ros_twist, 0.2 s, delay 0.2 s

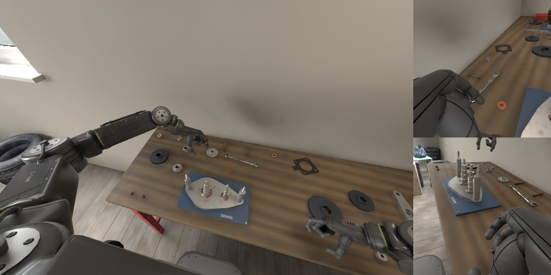R 276 -280 910, -41 40 -82, 70 72 0, 27, tips 13 12 91, 13 67 92, 5 37 62, -8 34 55, -18 33 50. L 485 131 969, -40 -41 -82, -72 70 0, 30, tips 13 -10 104, 13 -68 105, 6 -36 62, -8 -34 55, -18 -33 50. Base. Camera 131 18 1428, 67 16 -72, 23 -97 0

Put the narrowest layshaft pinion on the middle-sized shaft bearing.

right_twist: {linear: {x: 0.000, y: 0.000, z: 0.000}, angular: {x: 0.00, y: 0.00, z: 0.00}}
right_gripper: {position: 0.031}
right_thumb: {thumb_x: 0.000, thumb_y: 0.000, thumb_z: 0.000}
right_index: {index_x: 0.000, index_y: 0.000, index_z: 0.000}
right_middle: {middle_x: 0.000, middle_y: 0.000, middle_z: 0.000}
right_ring: {ring_x: 0.000, ring_y: 0.000, ring_z: 0.000}
right_little: {little_x: 0.000, little_y: 0.000, little_z: 0.000}
left_twist: {linear: {x: 0.131, y: 0.154, z: -0.090}, angular: {x: 0.00, y: 0.03, z: 0.49}}
left_gripper: {position: 0.030}
left_thumb: {thumb_x: 0.000, thumb_y: 0.000, thumb_z: 0.000}
left_index: {index_x: 0.000, index_y: 0.000, index_z: 0.000}
left_middle: {middle_x: 0.000, middle_y: 0.000, middle_z: 0.000}
left_ring: {ring_x: 0.000, ring_y: 0.000, ring_z: 0.000}
left_little: {little_x: 0.000, little_y: 0.000, little_z: 0.000}
cmd_vel: {linear: {x: 0.000, y: 0.000}, angular: {z: 0.00}}
